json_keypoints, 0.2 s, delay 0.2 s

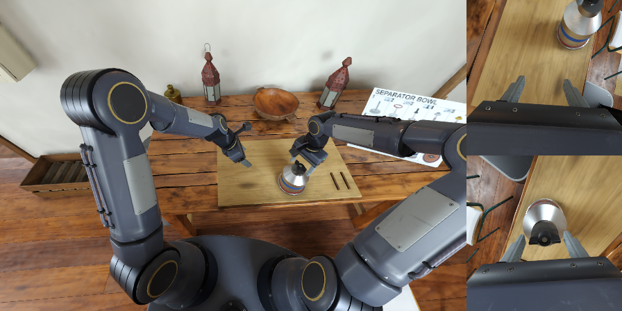R 461 -209 163, 0 0 -100, 75 67 0, 72. L 479 12 162, 19 -48 -86, -93 -37 0, 72. Base. Camera 46 8 755, 59 7 -81, 12 -99 0
{"right": {"points": [461.6, -209.4, 283.1, 426.8, -239.7, 163.2, 495.4, -178.6, 163.0]}, "left": {"points": [456.0, 69.7, 265.2, 436.3, -4.7, 162.3, 521.8, 29.2, 162.5]}, "base": [0.0, 0.0, 0.000]}

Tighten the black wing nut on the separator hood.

{"right": {"points": [439.0, -212.5, 284.8, 404.3, -242.9, 164.9, 472.8, -181.7, 164.8]}, "left": {"points": [455.9, 70.0, 265.3, 436.2, -4.4, 162.4, 521.7, 29.5, 162.6]}, "base": [0.1, -0.1, 0.000]}
